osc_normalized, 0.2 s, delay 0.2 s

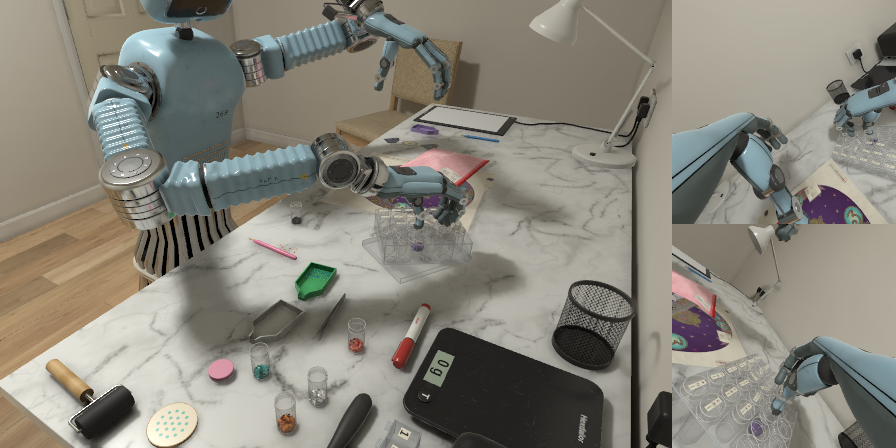R 711 -8 84, 14 16 -98, 63 75 21, 27, tips 16 68 126, 24 111 127, 6 111 127, -11 111 123, -28 113 106. L 580 160 275, 0 0 -100, -100 0 0, 108, tips 16 -23 126, 25 -155 127, 6 -155 127, -11 -156 122, -28 -156 103. Camera 918 -703 483, -44 74 -51, 86 51 1

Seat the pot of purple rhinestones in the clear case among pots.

[0.002, 0.000, -0.005, 0.000, 0.000, 0.000, 0.52, 0.003, 0.006, -0.002, 0.000, 0.000, 0.000, 0.000, 0.000, 0.000, 0.000, 0.000, 0.000, 0.000, 0.000, 0.000, 0.000, 0.000, 0.000, 0.000, 0.000, 0.000, -1.00, 0.000, 0.000, 0.000, 0.000, 0.000, 0.000, 0.000, 0.000, 0.000, 0.000, 0.000, 0.000, 0.000, 0.000, 0.000]
